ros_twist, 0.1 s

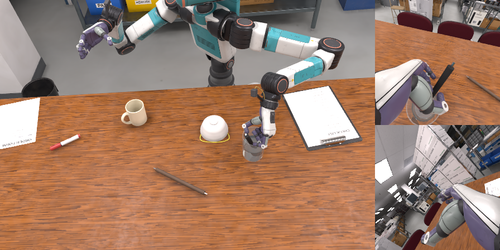R 583 -86 390, 41 91 -4, 91 -41 2, 93, tips 15 -10 122, 21 103 119, 4 105 123, -13 105 119, -28 101 98. L 394 499 147, 55 -40 -73, -30 -91 27, 20, tips 16 -21 105, 17 -75 105, 6 -36 86, -9 -31 78, -18 -33 69. Camera 994 935 1165, -38 -50 -78, -71 69 -10

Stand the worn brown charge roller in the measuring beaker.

right_twist: {linear: {x: 0.000, y: 0.000, z: 0.000}, angular: {x: 0.00, y: 0.00, z: 0.00}}
right_gripper: {position: 0.093}
right_thumb: {thumb_x: 0.000, thumb_y: 0.000, thumb_z: 0.000}
right_index: {index_x: 0.000, index_y: 0.000, index_z: 0.000}
right_middle: {middle_x: 0.000, middle_y: 0.000, middle_z: 0.000}
right_ring: {ring_x: 0.000, ring_y: 0.000, ring_z: 0.000}
right_little: {little_x: 0.000, little_y: 0.000, little_z: 0.000}
left_twist: {linear: {x: -0.051, y: 0.036, z: 0.090}, angular: {x: 0.00, y: 0.00, z: 0.00}}
left_gripper: {position: 0.017}
left_thumb: {thumb_x: -0.004, thumb_y: -0.013, thumb_z: 0.000}
left_index: {index_x: -0.004, index_y: 0.016, index_z: -0.004}
left_middle: {middle_x: 0.000, middle_y: 0.000, middle_z: 0.000}
left_ring: {ring_x: 0.000, ring_y: 0.000, ring_z: 0.000}
left_little: {little_x: 0.000, little_y: 0.000, little_z: 0.000}
